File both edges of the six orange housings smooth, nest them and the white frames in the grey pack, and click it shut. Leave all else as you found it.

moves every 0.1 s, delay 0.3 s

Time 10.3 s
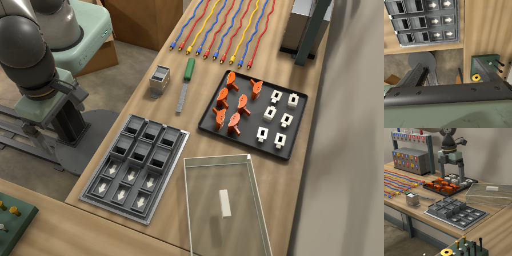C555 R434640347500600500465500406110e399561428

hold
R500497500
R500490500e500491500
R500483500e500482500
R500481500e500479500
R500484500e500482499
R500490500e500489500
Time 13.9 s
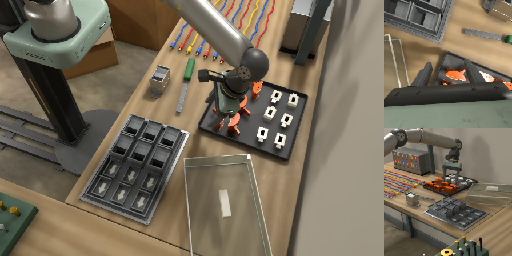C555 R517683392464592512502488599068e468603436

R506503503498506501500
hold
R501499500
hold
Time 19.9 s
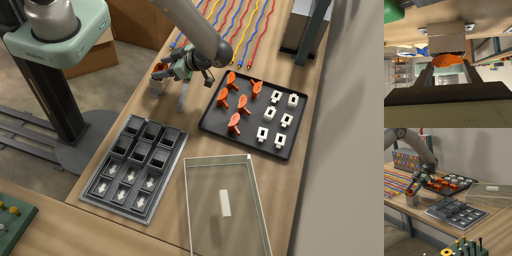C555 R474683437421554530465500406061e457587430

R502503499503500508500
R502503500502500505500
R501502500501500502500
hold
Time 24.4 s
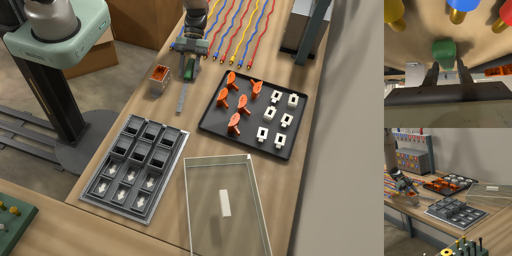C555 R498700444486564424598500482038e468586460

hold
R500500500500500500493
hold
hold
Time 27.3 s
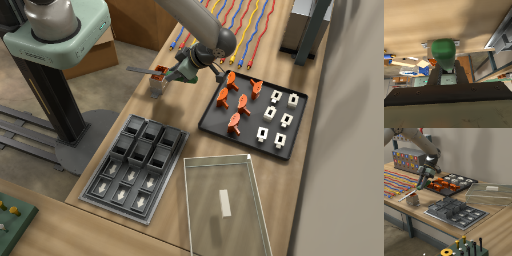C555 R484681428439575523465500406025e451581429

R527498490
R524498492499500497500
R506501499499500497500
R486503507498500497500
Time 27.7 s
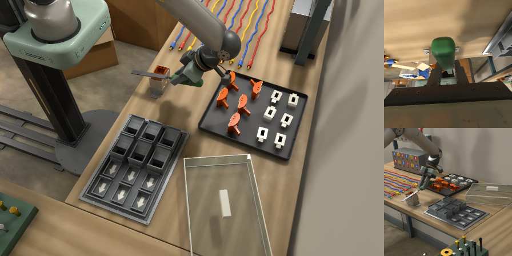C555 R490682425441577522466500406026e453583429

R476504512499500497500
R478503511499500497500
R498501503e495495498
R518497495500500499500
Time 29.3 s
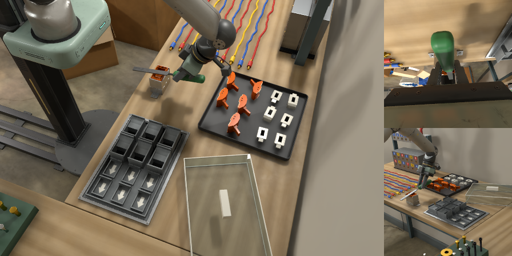C555 R492682428449584518466500406026e450578431

R478504518
R481504518499500498500
R501501511500500498500
R521498504500500498500
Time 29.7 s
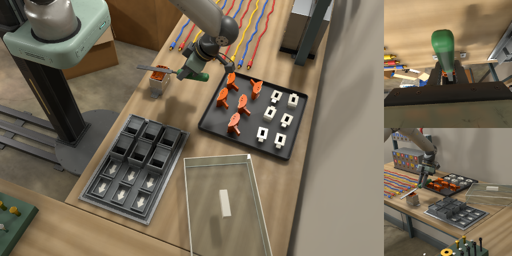C555 R492682431452586517466500406026e450577432

R530498501499500498500e511513500
R527500502499500497500
R506503504499500496500
R485504507499500497500
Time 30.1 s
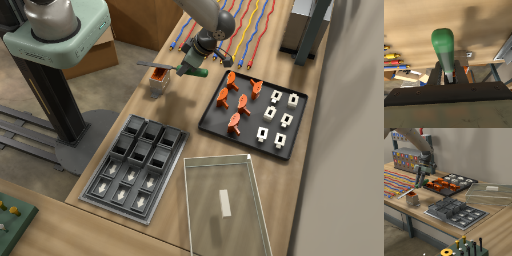C555 R495682436454587517466500406026e450575434

R475504509499500497500
R477504507499500497500
R496501500499500498500
R516498492499500498500
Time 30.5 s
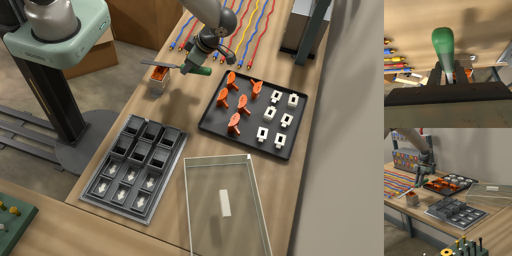C555 R495684438457589516466500406026e450576435

R525496488
R522496488499500498500
R504499496498499497500
R484502503498499497500
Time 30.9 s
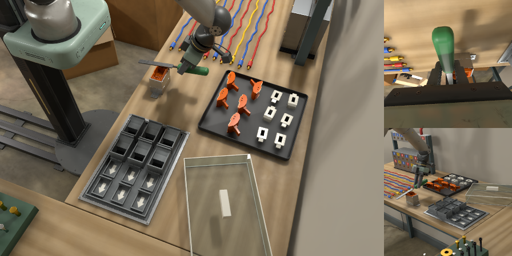C555 R496683437460590515465500406026e448573435

R474502507499499497500
R476503506
R495501499499500498500
R515498490499500498500
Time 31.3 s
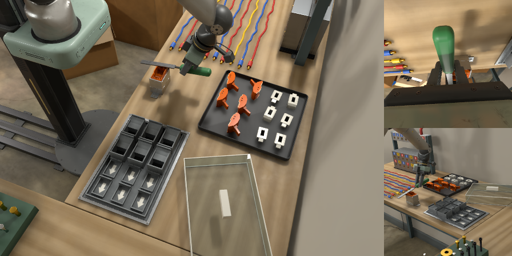C555 R495683437462592514465500406026e448573435

R525497486499499498500
R525498487
R517503496501500504500e515519494
R508510504503500509500
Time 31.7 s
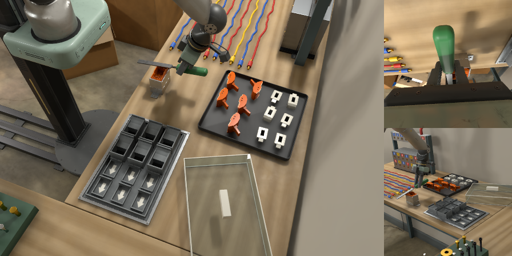C555 R495683435464592514465500406026e446570436

R503508505503500507500
hold
hold
R500500500
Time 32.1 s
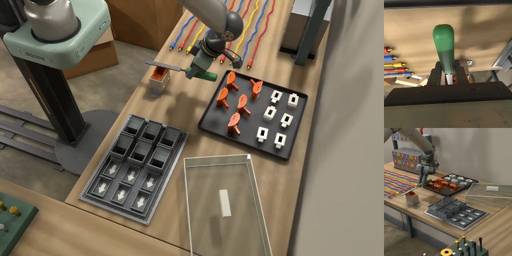C555 R501685434457589515466500406026e452579434

R501502500500500501500
R506509500502500504500
R509516501503500507500
R497511505
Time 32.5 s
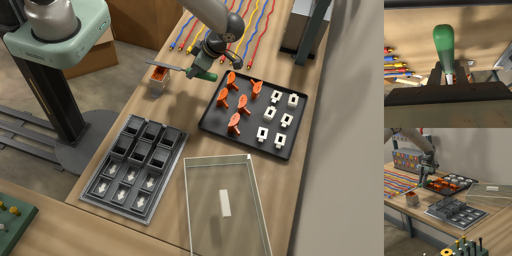C555 R501685434456588516465500406025e454581434

R482503508
R474498510499500497500
R477498508499500498500
R496500500499500498500
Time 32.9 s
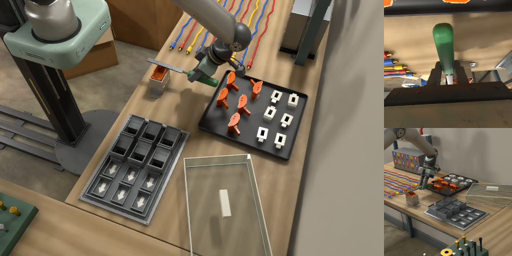C555 R501689436450585518465500406026e458587433

R516502493
R526504489499500498500
R523503489
R504500496499500497500
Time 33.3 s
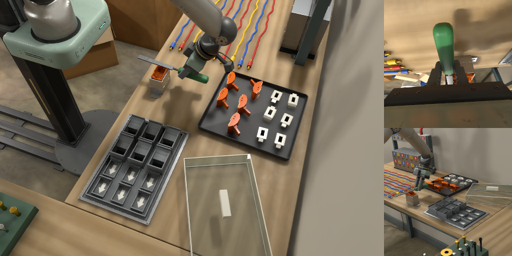C555 R497689437452586517465500406026e455582434

R484498504
R474496507499499497500
R476496506e483480499
R495498499499500498500
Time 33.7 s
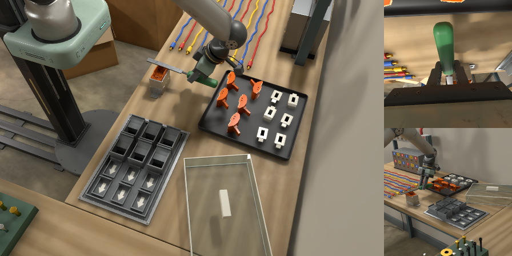C555 R499689436455588516465500406026e455582434

R515501491499500498500
R525503487
R522503488499500498500
R503501496499500497500
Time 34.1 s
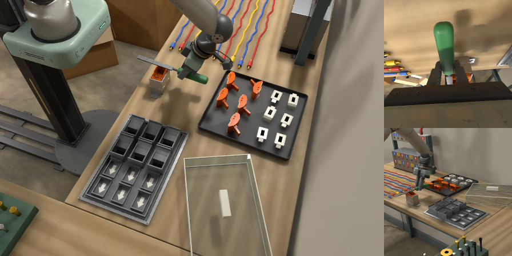C555 R495688436457589516465500406026e451577433

R483498504
R473497504499500497500
R475498501
R493500493500500499500
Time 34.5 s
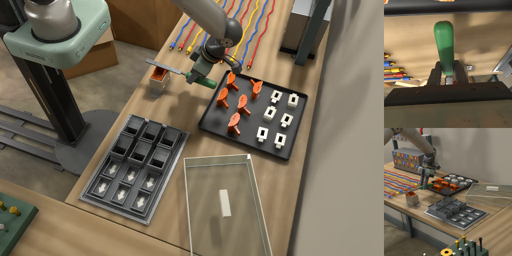C555 R500689433459590515465500406026e454581433

R513503484499500498500
R521504479
R518503479499499498500
R500503485499499497500
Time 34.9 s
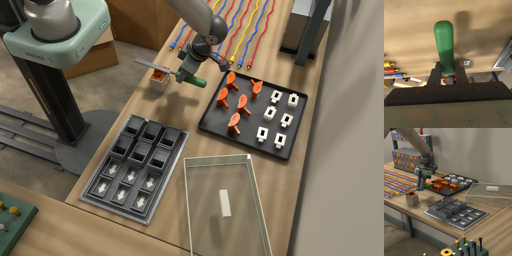C555 R495688430462591514465500406025e449576432

R479502494498500496500
R471500503e479479499
R477498507499500498500
R498501501500500498500
